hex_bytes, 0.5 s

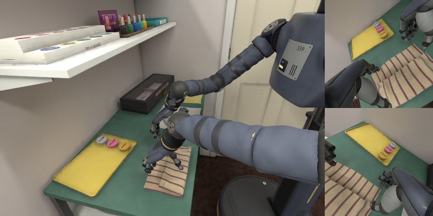R -20 490 596, 16 96 -22, -96 21 20, 48, tips 15 15 124, 21 78 126, 4 78 125, -13 79 122, -28 81 110. L -17 482 427, 22 98 2, 93 -20 -31, 90, tips 15 7 125, 21 -96 127, 4 -100 125, -13 -101 121, -28 -99 105. Base. Camera 1021, -3 50 87, 100 6 0

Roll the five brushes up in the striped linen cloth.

7AF8007E663780A8087DB8008008008008008008008008008008008008008008008BE8C586D9BD74F8010DF800800800800800800800800800800800800800800800800800800
